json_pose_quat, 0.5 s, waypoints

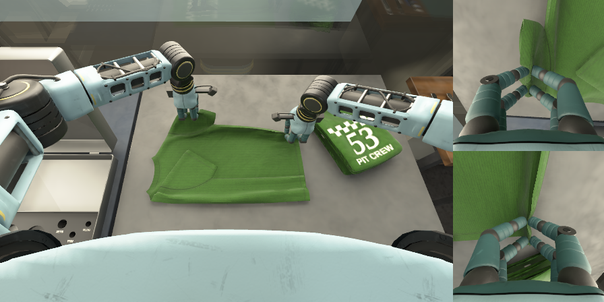R 480 -219 35, 11 0 -99, 99 0 11, 0, tips 18 -10 129, 19 6 128, -19 8 128, -19 -8 128. L 538 118 70, 5 0 -100, -100 0 -5, 0, tips 19 9 128, 19 -6 127, -19 -8 128, -19 8 128. Base. Head 0 64. Camera 116 -1 659, 43 0 -90, 0 -100 0
{"right": {"position": [0.480, -0.219, 0.035], "rotation": [0.037, 0.705, 0.707, 0.039], "gripper": 0.000, "thumb": [0.018, -0.010, 0.129], "index": [0.019, 0.006, 0.128], "middle": [-0.019, 0.008, 0.128], "ring": [-0.019, -0.008, 0.128]}, "left": {"position": [0.538, 0.118, 0.070], "rotation": [0.019, -0.708, 0.706, -0.018], "gripper": 0.000, "thumb": [0.019, 0.009, 0.128], "index": [0.019, -0.006, 0.127], "middle": [-0.019, -0.008, 0.128], "ring": [-0.019, 0.008, 0.128]}, "base": [0.000, 0.000, 0.000], "head": [0.001, 1.120]}

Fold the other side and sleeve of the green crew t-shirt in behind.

{"right": {"position": [0.466, -0.220, 0.047], "rotation": [0.085, 0.701, 0.703, 0.087], "thumb": [0.018, 0.016, 0.112], "index": [0.019, -0.029, 0.099], "middle": [-0.019, -0.029, 0.098], "ring": [-0.019, 0.028, 0.099]}, "left": {"position": [0.498, 0.118, 0.107], "rotation": [0.048, -0.707, 0.704, -0.046], "thumb": [0.019, -0.016, 0.112], "index": [0.019, 0.028, 0.100], "middle": [-0.019, 0.028, 0.099], "ring": [-0.019, -0.028, 0.099]}}
